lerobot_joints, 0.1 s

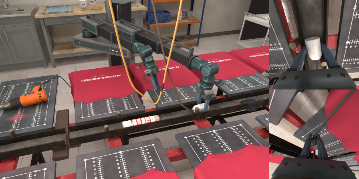R joints -66 187 214 8 -70 -24, 388 650 59, 2 37 -93, -100 4 -1, 18. L joints 63 226 237 0 -90 -108, 436 944 41, -1 0 -100, 70 71 0, 54. Torso joints 592. Camera 1366 1064 741, -72 -43 -55, -50 87 -2
{"right_j1.pos": -65.5, "right_j2.pos": 186.8, "right_j3.pos": 214.1, "right_j4.pos": 8.3, "right_j5.pos": -69.6, "right_j6.pos": -23.6, "right_grip.pos": 22, "left_j1.pos": 63.4, "left_j2.pos": 225.6, "left_j3.pos": 236.5, "left_j4.pos": -0.3, "left_j5.pos": -89.9, "left_j6.pos": -108.1, "left_grip.pos": 67, "t1.pos": 592.1}

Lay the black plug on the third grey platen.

{"right_j1.pos": -65.5, "right_j2.pos": 186.6, "right_j3.pos": 213.9, "right_j4.pos": 8.3, "right_j5.pos": -69.6, "right_j6.pos": -23.7, "right_grip.pos": 0, "left_j1.pos": 63.4, "left_j2.pos": 225.4, "left_j3.pos": 236.3, "left_j4.pos": -0.3, "left_j5.pos": -89.9, "left_j6.pos": -108.1, "left_grip.pos": 67, "t1.pos": 609.4}
